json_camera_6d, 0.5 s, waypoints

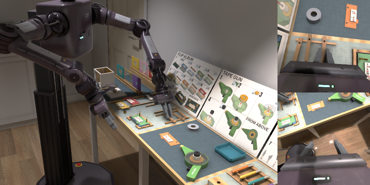R -114 129 1345, 49 76 43, 21 38 -90, 71. L 164 125 1673, 25 96 -12, -88 18 -44, 13. Camera 771, 0 -93 -38
{"right": {"position": [-0.114, 0.129, 1.345], "rotation": [0.848, -0.530, -0.025, 0.208, 0.377, -0.903], "gripper": 0.071}, "left": {"position": [0.164, 0.125, 1.673], "rotation": [0.404, -0.219, -0.888, -0.879, 0.177, -0.443], "gripper": 0.013}}

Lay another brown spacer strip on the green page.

{"right": {"position": [-0.114, 0.129, 1.345], "rotation": [0.848, -0.530, -0.025, 0.208, 0.376, -0.903], "gripper": 0.071}, "left": {"position": [0.165, 0.084, 1.657], "rotation": [0.400, -0.221, -0.889, -0.879, 0.182, -0.441], "gripper": 0.010}}
